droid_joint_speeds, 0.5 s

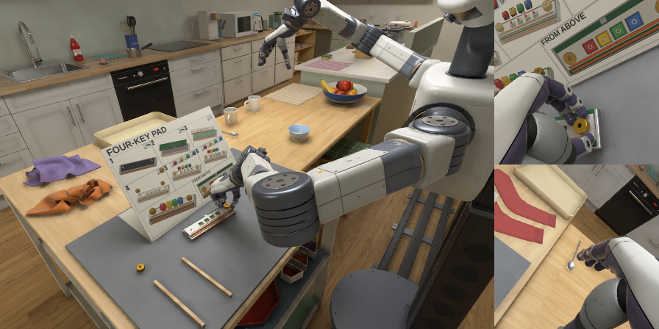R joints 108 29 -76 86 -107 94 -125, 615 -108 402, 0 0 -100, 100 0 0, 96, tips 15 -12 123, 21 106 124, 4 106 125, -13 107 122, -28 104 102. L joints 84 62 -104 111 43 -57 75, 556 292 46, -1 -1 -100, -99 -14 1, 20, tips 19 -31 123, 25 -66 125, 5 -64 125, -10 -42 56, -22 -41 51. Torso joints 624. Base. Camera 99 828 633, 49 -70 -53, -83 -56 -3

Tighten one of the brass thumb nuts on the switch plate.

[0.00, 0.00, 0.00, 0.00, 0.00, 0.00, 0.00, 0.00, 0.000, 0.000, 0.000, 0.000, 0.000, 0.000, 0.000, 0.000, 0.000, 0.000, 0.000, 0.000, 0.000, 0.000, 0.000, -0.08, -0.20, 0.11, -0.04, -0.03, -0.59, 0.67, 0.74, -0.007, 0.006, 0.002, -0.002, -0.002, 0.000, 0.002, -0.006, 0.000, 0.000, 0.003, 0.016, 0.001, 0.002, 0.010, 0.000, 0.000, 0.000, 0.000]
